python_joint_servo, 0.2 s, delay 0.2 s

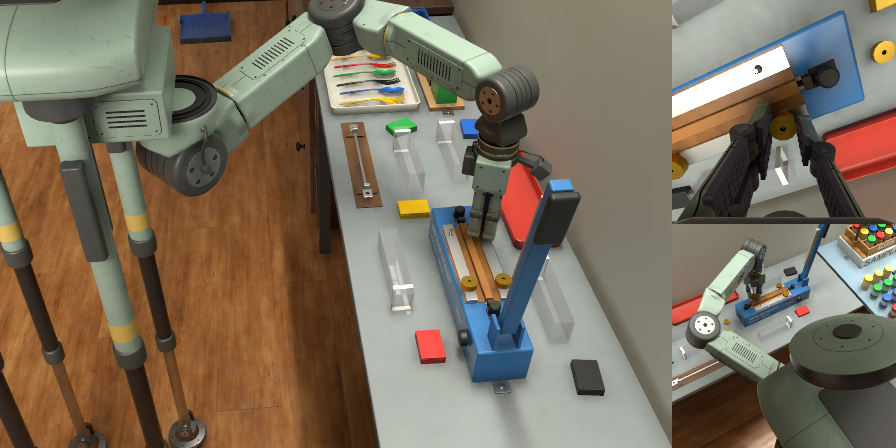R joints -41 110 85 100 70 91 -37, 711 -101 100, 0 0 -100, 40 92 0, 23. Torso joints 585. Base. Camera 354 -1019 921, 9 75 -66, 99 -11 1
arm.servo_j([-0.713, 1.912, 1.485, 1.748, 1.221, 1.593, -0.645])
arm.gripper.move(0.023)
torso.move(0.585)
base.move(0.000, 0.000, 0.000)

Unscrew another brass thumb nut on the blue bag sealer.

arm.servo_j([-0.711, 1.923, 1.494, 1.741, 1.208, 1.586, -1.584])
arm.gripper.move(0.014)
